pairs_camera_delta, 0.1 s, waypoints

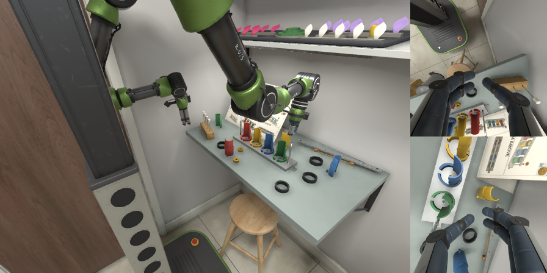R 402 -27 912, 19 58 80, 47 -76 44, 14, tips 0 -16 145, 12 15 146, -12 15 146. L -95 -80 1012, 14 80 58, -10 -57 82, 13, tips 0 15 146, 12 -15 147, -12 -14 147. Base. Camera 1484, -8 -85 -52

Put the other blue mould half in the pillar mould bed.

R: position x=+73 y=+39 z=-63 rotation rx=-11.3 ry=-28.4 rz=-29.5 thumb thumb_x=+0 thumb_y=+0 thumb_z=+0 index index_x=+0 index_y=-2 index_z=+0 middle middle_x=+0 middle_y=-1 middle_z=+0 | L: position x=+0 y=+0 z=+0 grip=-1 thumb thumb_x=+0 thumb_y=-1 thumb_z=-1 index index_x=+0 index_y=+0 index_z=+0 middle middle_x=+0 middle_y=+0 middle_z=-1 | base forward=+0 left=+0 turn_left=+0.0
